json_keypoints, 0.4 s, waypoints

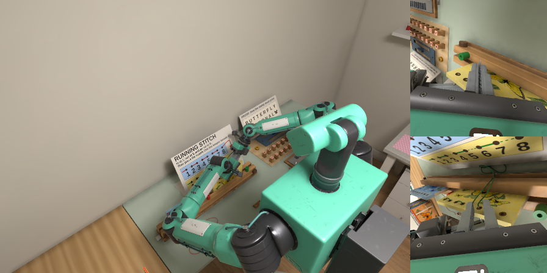R 606 -178 154, -1 61 -79, 0 -79 -61, 18. L 546 -158 141, 0 -62 -79, -1 79 -62, 3. Base. Camera -138 554 1279, 60 -45 -66, -63 -77 -5
{"right": {"points": [607.2, -251.4, 248.4, 606.4, -162.9, 165.2, 606.5, -192.5, 142.1]}, "left": {"points": [546.0, -84.5, 235.5, 546.1, -149.6, 134.1, 546.3, -167.4, 148.0]}, "base": [0.0, 0.0, 0.000]}

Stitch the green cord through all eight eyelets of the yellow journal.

{"right": {"points": [599.1, -275.3, 279.4, 598.4, -186.7, 196.3, 598.5, -216.3, 173.2]}, "left": {"points": [502.7, -66.2, 283.1, 497.0, -144.1, 191.4, 500.5, -158.1, 205.3]}, "base": [0.1, 0.0, 0.000]}
